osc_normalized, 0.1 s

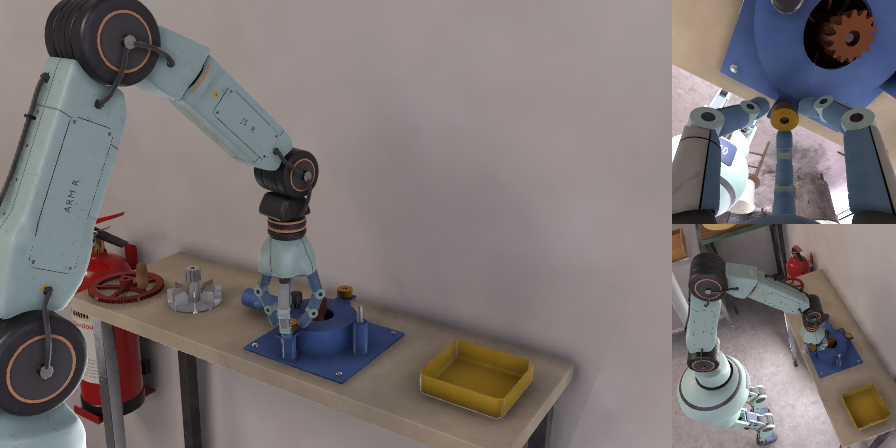R 403 -69 70, 0 0 -100, 1 -100 0, 34, tips 0 -25 147, 21 13 147, -21 13 147. Base. Camera -453 -739 606, 78 53 -32, 56 -83 0

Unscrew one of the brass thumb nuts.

[0.000, 0.000, 0.000, -0.006, 0.003, -0.334, 0.67, 0.000, 0.019, 0.000, -0.013, -0.009, 0.000, 0.016, -0.013, 0.000, 0.000, 0.000, 0.000]
